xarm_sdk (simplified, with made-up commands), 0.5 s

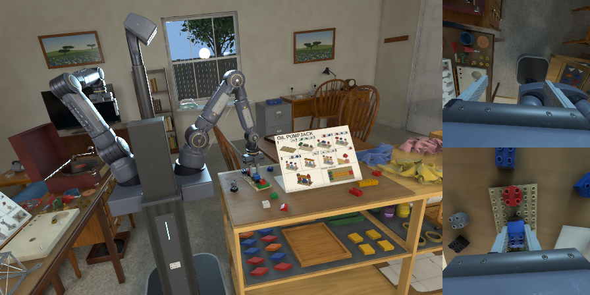R 74 -499 56, -1 0 -100, 14 -99 0, 30. L 352 271 463, 0 0 -100, 0 -100 0, 110. Base. Camera -1106 -119 661, 93 -16 -33, -21 -97 -11
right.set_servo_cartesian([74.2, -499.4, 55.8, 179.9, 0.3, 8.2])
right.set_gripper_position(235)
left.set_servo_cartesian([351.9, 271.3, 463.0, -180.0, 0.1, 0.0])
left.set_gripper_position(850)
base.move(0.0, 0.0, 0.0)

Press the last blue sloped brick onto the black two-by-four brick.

right.set_servo_cartesian([69.0, -496.9, 55.3, 180.0, 0.2, 8.2])
right.set_gripper_position(0)
left.set_servo_cartesian([351.9, 271.4, 462.8, -180.1, 0.1, 0.0])
base.move(0.2, 0.0, 0.0)
